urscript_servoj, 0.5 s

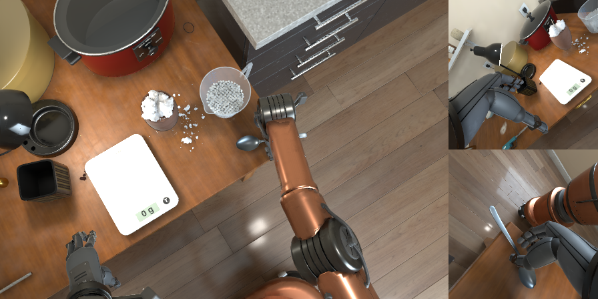R joints -1 86 -59 35 -141 -79 -15, 606 -296 31, 41 -5 -91, -90 10 -41, 24, tips 13 21 104, 18 58 105, 3 58 105, -11 58 102. L joints -17 23 -10 104 -46 25 40, 548 146 306, 0 0 -100, -100 0 0, 81, tips 13 10 103, 18 -89 104, 3 -89 105, -11 -90 102. Torso joints 106. Camera 487 -66 1045, 16 -10 -98, -53 -85 1
servoj([-0.0183, 1.5065, -1.0213, 0.6045, -2.4660, -1.3797, -0.2694]) # right
rq_move(179) # right
set_thumb([0.013, 0.021, 0.104]) # right
set_index([0.018, 0.058, 0.105]) # right
set_middle([0.003, 0.058, 0.105]) # right
set_ring([-0.011, 0.058, 0.102]) # right
servoj([-0.3023, 0.3981, -0.1813, 1.8147, -0.8012, 0.4291, 0.6935]) # left
rq_move(0) # left
set_thumb([0.013, 0.010, 0.103]) # left
set_index([0.018, -0.089, 0.104]) # left
set_middle([0.003, -0.089, 0.105]) # left
set_ring([-0.011, -0.090, 0.102]) # left
set_torso([0.106])

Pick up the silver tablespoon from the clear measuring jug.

servoj([0.0318, 1.4698, -1.0273, 0.5178, -2.3595, -1.5127, 0.1719]) # right
set_thumb([0.012, 0.021, 0.104]) # right
